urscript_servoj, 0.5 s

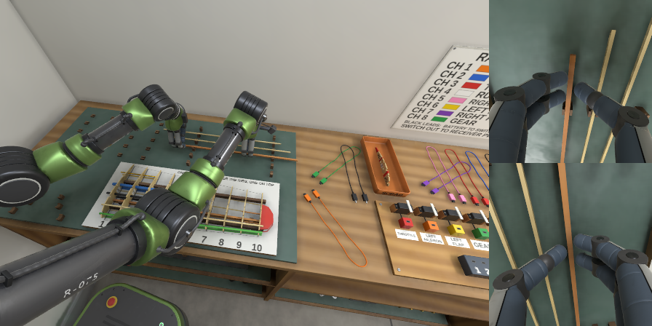R joints 10 40 64 13 -70 158, 738 -319 50, -7 -1 -100, -98 -19 7, 8, tips 0 -13 146, 12 12 147, -12 12 147. L joints -30 41 61 -26 -71 -137, 689 -73 50, 0 0 -100, 98 19 0, 7, tips 0 13 146, 12 -11 147, -12 -12 147. Torso joints 619. Base. Camera 224 -458 650, 59 17 -79, 33 -94 4
servoj([0.1789, 0.6936, 1.1141, 0.2321, -1.2221, 2.7538]) # right
rq_move(239) # right
set_thumb([0.000, -0.013, 0.146]) # right
set_index([0.012, 0.012, 0.147]) # right
set_middle([-0.012, 0.012, 0.147]) # right
servoj([-0.5191, 0.7150, 1.0596, -0.4590, -1.2393, -2.3988]) # left
rq_move(240) # left
set_thumb([0.000, 0.013, 0.146]) # left
set_index([0.012, -0.011, 0.147]) # left
set_middle([-0.012, -0.012, 0.147]) # left
set_torso([0.619])
set_base([0.000, 0.000, 0.0000])

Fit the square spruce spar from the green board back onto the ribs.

servoj([0.1788, 0.6892, 1.0916, 0.2326, -1.1965, 2.7469]) # right
rq_move(240) # right
servoj([-0.5186, 0.7112, 1.0347, -0.4634, -1.2139, -2.3857]) # left
rq_move(241) # left
set_index([0.012, -0.012, 0.147]) # left
set_base([0.000, 0.000, 0.0001])
